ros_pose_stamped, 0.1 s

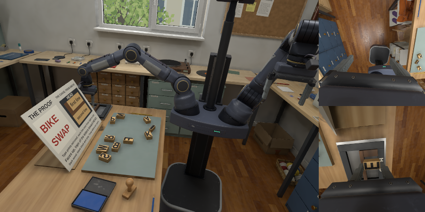R 204 -765 74, -1 0 -100, 23 -97 0, 49. L 443 219 415, 0 0 -100, 0 -100 0, 110. Base. Camera 1176 -52 667, -87 -21 -45, -28 96 8
right_pose: {position: {x: 0.2036, y: -0.7647, z: 0.0739}, orientation: {x: -0.994, y: -0.114, z: 0.003, w: 0.001}}
right_gripper: {position: 0.0493}
left_pose: {position: {x: 0.4432, y: 0.2187, z: 0.4145}, orientation: {x: -1.000, y: 0.000, z: 0.001, w: 0.000}}
left_gripper: {position: 0.1100}
base: {forward: 0.0000, left: 0.0000, turn_left: 0.000}

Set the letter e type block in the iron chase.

right_pose: {position: {x: 0.2035, y: -0.7652, z: 0.0718}, orientation: {x: -0.994, y: -0.114, z: 0.003, w: 0.001}}
right_gripper: {position: 0.0465}
left_pose: {position: {x: 0.4432, y: 0.2188, z: 0.4145}, orientation: {x: -1.000, y: 0.000, z: 0.000, w: 0.000}}
